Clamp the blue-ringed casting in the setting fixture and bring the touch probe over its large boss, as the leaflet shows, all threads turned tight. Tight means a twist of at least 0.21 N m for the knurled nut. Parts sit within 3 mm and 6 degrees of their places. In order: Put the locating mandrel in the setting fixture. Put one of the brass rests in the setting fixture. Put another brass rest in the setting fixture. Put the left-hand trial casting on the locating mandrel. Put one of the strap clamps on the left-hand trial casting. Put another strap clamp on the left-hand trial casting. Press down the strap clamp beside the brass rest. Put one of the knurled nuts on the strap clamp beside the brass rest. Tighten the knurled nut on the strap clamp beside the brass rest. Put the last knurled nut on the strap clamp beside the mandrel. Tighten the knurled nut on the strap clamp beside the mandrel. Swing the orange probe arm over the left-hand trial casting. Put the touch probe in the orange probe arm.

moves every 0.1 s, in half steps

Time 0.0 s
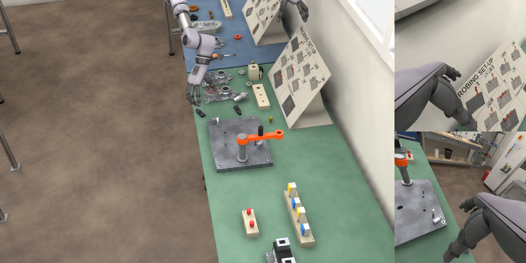C542 R491800645525596489434509426096t515488623i526605624m505606625r484606622l460602603e462723740 L590755717507598482404511527096t515512623i526395624m505394625r484394622l460398603e538735807

hold
Lm500502500
Lm500519499r501511501l500502501
Lm500544485r504542494l505524507
Lm500555462r505563467l511553495
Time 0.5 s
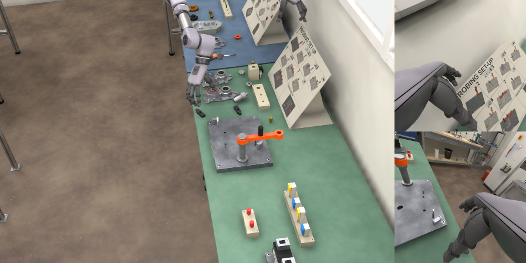C542 R491800645525596489434509426096t515488623i526605624m505606625r484606622l460602603e462723740 L590755717507598482404511527086t515512623i526395624m505427618r486422620l463412609e538735807

Li500501500m500542456r504551447l512561467
Lm500518468r501523457l507539453
Lr500504479l502511465
Li500499500m500501494r500501493l499498485
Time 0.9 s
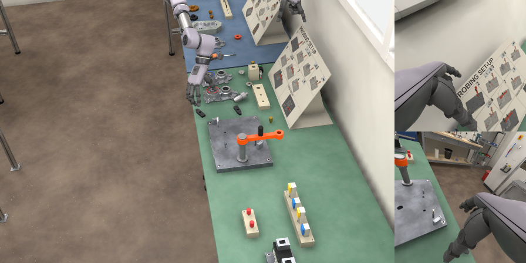C542 R491800645525596489434509426096t515488623i526605624m505606625r484606622l460602603e462723740 L590755717507598482404511527071t515512623i526396625m505456578r489460571l473463564e538735807

Li500501501m500500496r500500495l500499494
R491496495497500500500 Lt500497501i499508501
R475488486493502502500 Lt500493501i499512501
R450478478489506504500 Lt500490501i499512500
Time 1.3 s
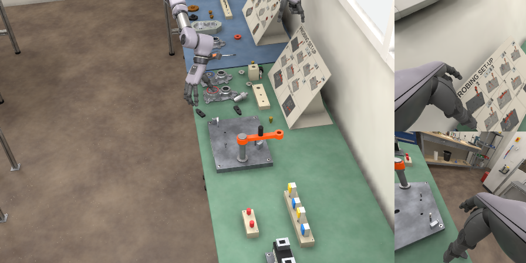C542 R487798643524596486433505426096t515488623i526605624m505606625r484606622l460602603e461724740 L590755717506598482404511527061t515507624i525405626m505456575r489460567l473463560e538735807

R433468471486508507500 Lt500489501i499511500
R418458466482508508500 Lt500489500i499510500
R411448465479508509500 Lt500489500i499511500
R407440470477506509500 Lt500489500i499511500
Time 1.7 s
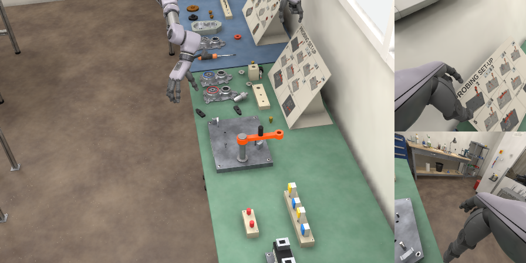C542 R469788635517594471428492431096t515488623i526605624m505606625r484606622l460602603e453727743 L590755717506598482404511527041t515494624i524419626m505456575r489460567l473463560e538735807

R407434473475506510500 Lt500489500i500505500
R408426478475506513500 Lt500490500i500505500
R412420482475506513500 Lt500498500i500505500m500500499r500500499
R421418487475504513500 Lt501490499i499516497m500500497r500500497l500500498
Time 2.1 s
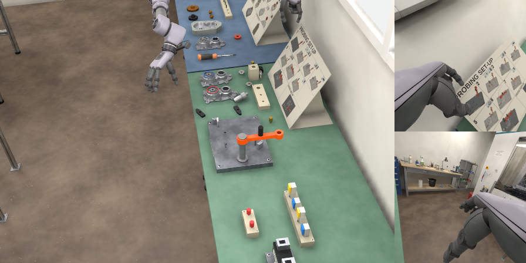C542 R449772630507588454427473437096t515488623i526605624m505606625r484606622l460602603e443730748 L590755717506598482404511527028t515485625i523426626m505456574r489460566l473463560e538735807

R424412493474502512500 Lt500502500i500501500m500501500r500500499l500499500
R431404501473500513500 Lt500499500m500500501r500500501l500500501
R437400506474500515500 Lt499501500l500500501
R445398511474500515500 Lr500500501
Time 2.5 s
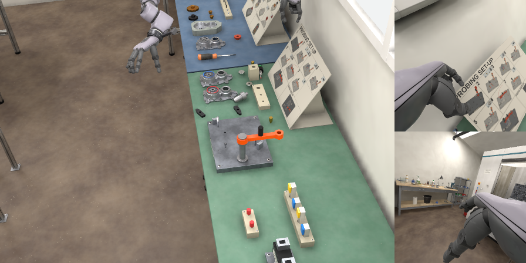C542 R434750630499578437431454444096t515488623i526605624m505606625r484606622l460602603e431732754 L590755717506598482404511527026t515482624i523426626m505456574r489460566l473462560e538735807

R454394516473498516500
R465392522473496516500
R472390529474494515500
R483388535474492515500
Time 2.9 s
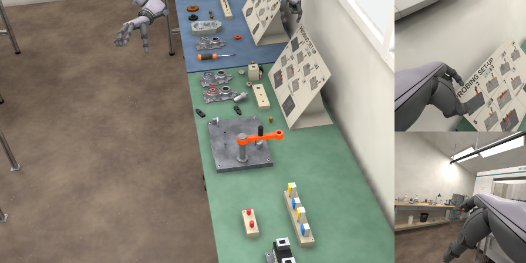C542 R427725635493564423439436452096t515488623i526605624m505606625r484606622l460602603e420731760 L590755717506598482404511527026t515482624i523426626m505456574r489460566l473462560e538735807

R494392540474490515500
R503398542476490516500
R507410543477490514500
R510428538482492511500
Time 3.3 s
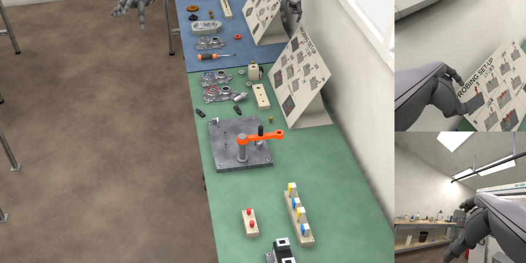C542 R427703644493548413450422461096t515488623i526605624m505606625r484606622l460602603e409729765 L590755717506598482404511527026t515482624i523426626m505456574r489460566l473462560e538735807

R509448529488492508500
R507468517492494503500
hold
R502498501
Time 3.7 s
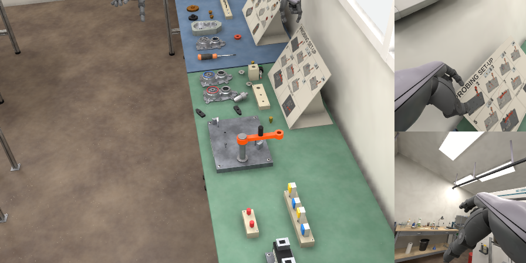C542 R429698647495544410454420463096t515488623i526605624m505606625r484606622l460602603e405728767 L590755717506598482404511527026t515482624i523426626m505456574r489460566l473462560e538735807

hold
hold
B500499501
B502495503
B504489506
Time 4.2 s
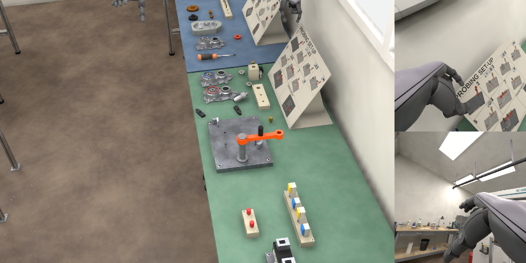C542 R429698646496544410454420463096t515488623i526605624m505606625r484606622l460602603e405728767 L590755718507598482404511527026t515482624i523426626m505456574r489460566l473462560e537735807

B506483509
B507478512
B509474515
B511468518
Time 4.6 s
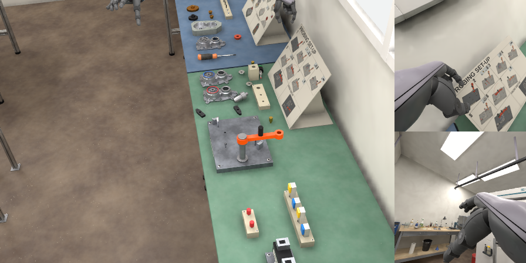C542 R425698639499544410455420461096t515488623i526605624m505606625r484606622l460602603e397728759 L583755717507598482403511523026t515482624i523426626m505456574r489460566l473462560e528735804

B513464521
B515460524
B516456526
B518451528
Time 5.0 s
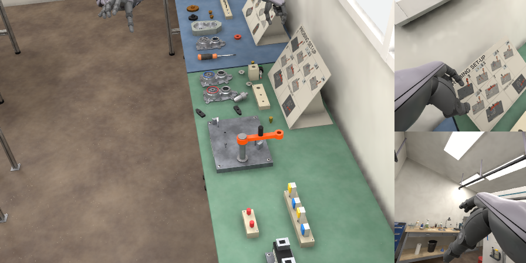C542 R420698625506544410458420458096t515488623i526605624m505606625r484606622l460602603e384728744 L572755715509598482402511516026t515482624i523426626m505456574r489460566l473462560e511735798

B519447530
B520444531
B522441534
B523439535
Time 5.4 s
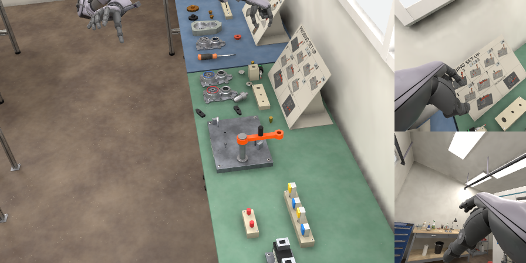C542 R413698606514544411463419454096t515488623i526605624m505606625r484606622l460602603e367728721 L555755710510598483401511506026t515482624i523426626m505456574r489460566l473462560e488735787

R501500498500500500500 B523438536
B524436537
B525432540
R498498499 B526431540
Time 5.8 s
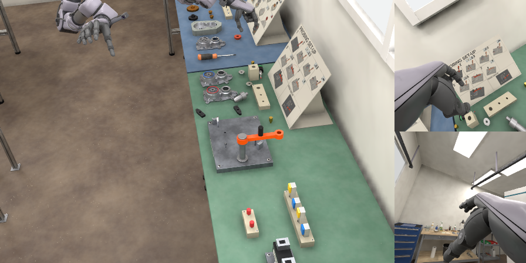C542 R409698583524544414468419450096t515488623i526605624m505606625r484606622l460602603e350728693 L538755703512598484401511494026t515482624i523426626m505456574r489460566l473462560e463735773

B526432539
B526432539
B525432540
B525432539
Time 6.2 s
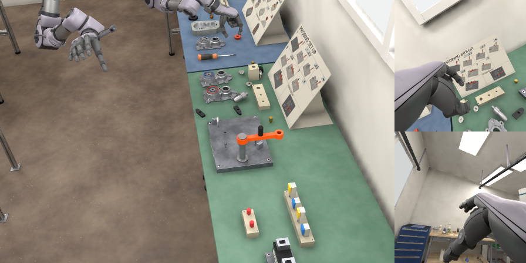C542 R408698560535544417475420446096t515488623i526605624m505606625r484606622l460602603e336728662 L521755694514598486402511482026t515482624i523426626m505456574r489460566l473462560e438735754

B526431540
B525434538
B524435538
B523438535
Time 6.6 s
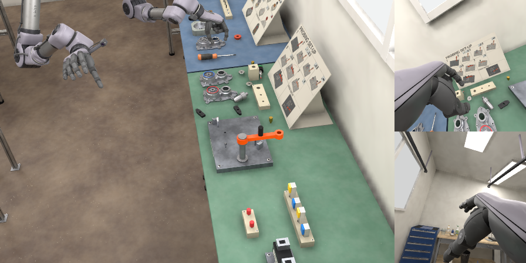C542 R408698536544544422481419444096t515488623i526605624m505606625r484606622l460602603e325728629 L506755683515598488405511471026t515482624i523426626m505456574r489460566l473462560e416735732

B522440534
B521443533
B520446532
B519449530
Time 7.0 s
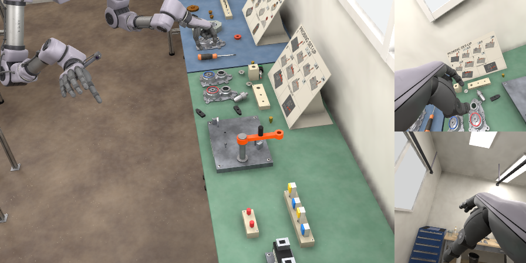C542 R412698517552544427487419442096t515488623i526605624m505606625r484606622l460602603e319728600 L494755672517598489408511462026t515482624i523426626m505456574r489460566l473462560e399735712

B517453527
B515458524
B513462522
B512466519
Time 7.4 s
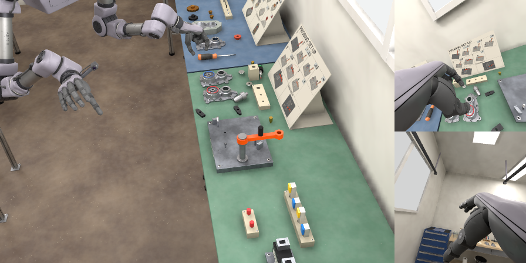C542 R415698503557544430491419441096t515488623i526605624m505606625r484606622l460602603e317728578 L486755664517598491411511455026t515482624i523426626m505456574r489460566l473462560e388735696

B510471517
B508476513
B506481511
B505486508
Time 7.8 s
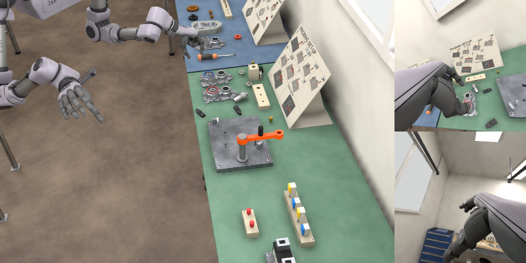C542 R417698495559544433493419441096t515488623i526605624m505606625r484606622l460602603e316728565 L482755659518598491413511452026t515482624i523426626m505456574r489460566l473462560e382735686

B503492505
hold
hold
hold
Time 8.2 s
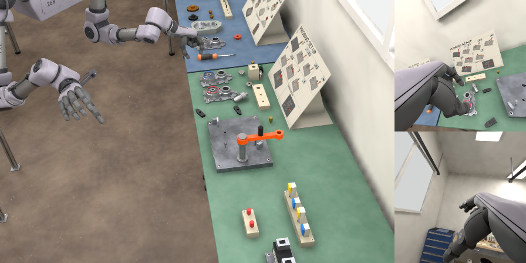C542 R418698495560544433493420441096t515488623i526605624m505606625r484606622l460602603e316728563 L481755659518598492413511451026t515482624i523426626m505456574r489460566l473462560e381735684

hold
hold
R500504500 L500504500
R500512500e500512500 L500512500e500512500
R500526500e501528498 L500526500e500528500
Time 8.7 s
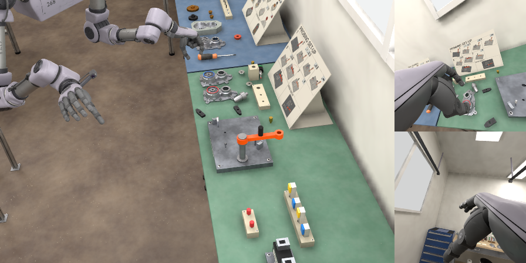C542 R417699495560544433493419441096t515488623i526605624m505606625r484606622l460602603e316729563 L481756659518598492413511451026t515482624i523426626m505456574r489460566l473462560e381736684

R500538500e501538498 L500538500e500540500
R500546500e500542503 L500546500e499542502
R500552500e499544507 L500552500e499542504
R500548500e499544504 L500548500e497542503
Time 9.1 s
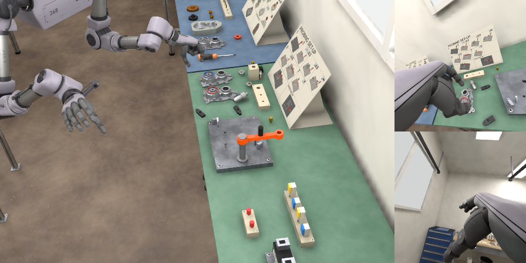C542 R417709495560544433494420441096t515488623i526605624m505606625r484606622l460602603e316738564 L481766659518598492413511451026t515482624i523426626m505456574r489460566l473462560e381744685

R500542500e500542500 L500542500e500542500
R500540500e500542500 L500540500e500542500
R500540500e500542500 L500540500e500542500
R500540500e500540500 L500540500e500542500
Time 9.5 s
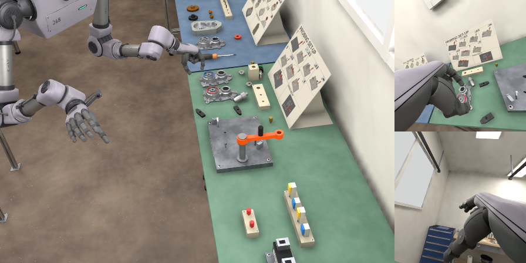C542 R417718495560544433493420441096t515488623i526605624m505606625r484606622l460602603e316747564 L481775659518598492413511451026t515482624i523426626m505456574r489460566l473462560e381754685

R500540500e500540500 L500540500e500540500
R500540500e500540500 L500540500e500540500
R500540500e501542498 L500540500e500542500
R500542500e500542500 L500542500e500542500
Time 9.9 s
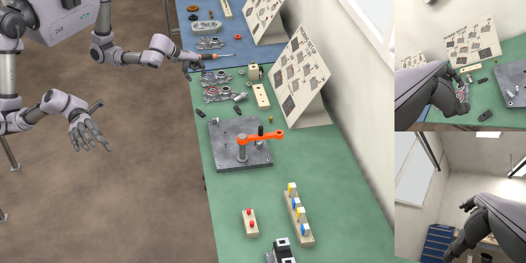C542 R417727495560544433493420441096t515488623i526605624m505606625r484606622l460602603e316756564 L481784659518598492413511451026t515482624i523426626m505456574r489460566l473462560e381762685

R500540500e500542500 L500540500e500542500
R500538500e500540497 L500538500e500540500
R500536500e500540497 L500538500e501542498
R500528500e502538491 L500528500e502542494
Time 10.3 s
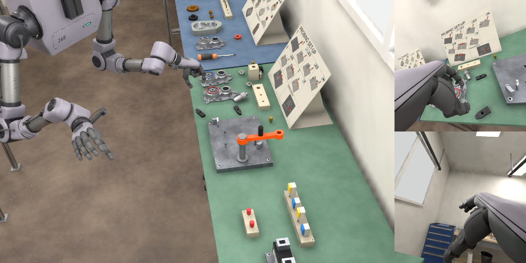C542 R417736495560544433493419441096t515488623i526605624m505606625r484606622l460602603e316765564 L481793659518598492413511451026t515482624i523426626m505456574r489460566l473462560e381771685

R500516500e501524493 L500516500e501528496
hold
hold
R500504500
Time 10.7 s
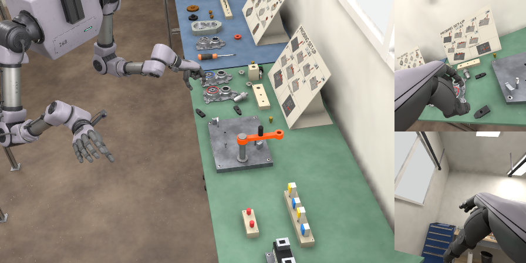C542 R418737495560544433493419441096t515488623i526605624m505606625r484606622l460602603e316768562 L481794659518598492413511451026t515482624i523426626m505456574r489460566l473462560e381775684

hold
hold
L513506503511512499500
L530510508521526497500
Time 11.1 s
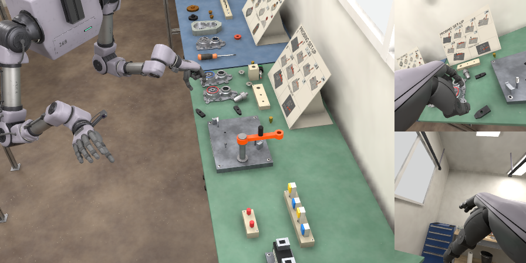C542 R417738494560544433494419441096t515488623i526605624m505606625r484606622l460602603e316768563 L482795659518598494412513455026t515482624i523426626m505456574r489460566l473462560e382775685

L545512510530538496500
L550516512535546496500
L553520512539548497500
L555522513541548496500
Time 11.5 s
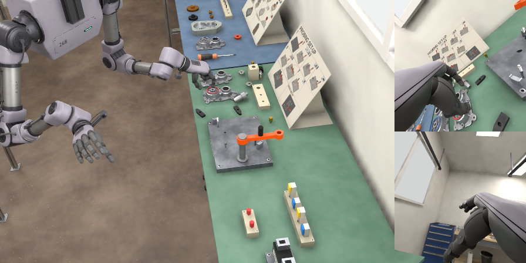C542 R418738495560544433494420441096t515488623i526605624m505606625r484606622l460602603e316768563 L493799662521597514403522490026t515482624i523426626m505456574r489460566l473462560e391776694

L555524513541546496500
L553530515541546496500
L555534513542546494500
L553536515542546494500
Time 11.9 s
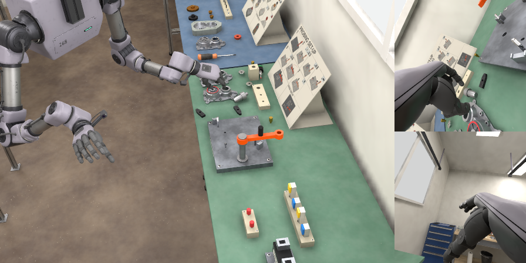C542 R418738495560544433494420441096t515488623i526605624m505606625r484606622l460602603e316768563 L506804666532588534407522531026t515482624i523426626m505456574r489460566l473462560e400775701

L553540515544544496500
L555542516545544494500
L553546515543542493500
L552546516542540494500
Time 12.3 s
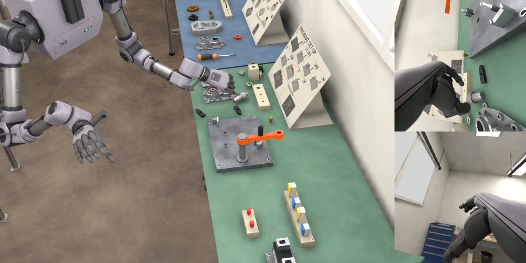C542 R418738495560544433493420441096t515488623i526605624m505606625r484606622l460602603e316768563 L518813670549572548424509564026t515482624i523426626m505456574r489460566l473462560e409774705

L540536511532530496500
L528526508521520497500
L513514503510512498500
hold
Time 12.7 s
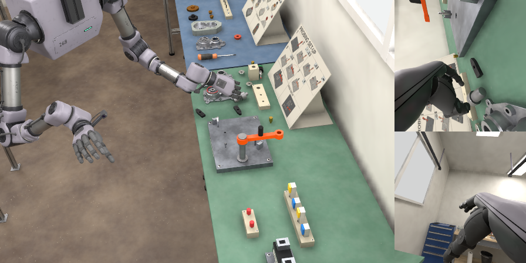C542 R418738495560544433493420441096t515488623i526605624m505606625r484606622l460602603e316768563 L525818672559562552436498577026t515482624i523426626m505456574r489460566l473462560e413774705

hold
hold
L505516507
L511534512500498500500
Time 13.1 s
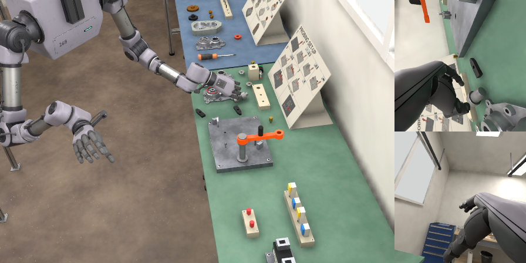C542 R418738494560544433493419441096t515488623i526605624m505606625r484606622l460602603e316768563 L526820672559562551436498577026t515482624i523426626m505456574r489460566l473462560e414773705

L514538515
L512534513
L511528512
L508520509
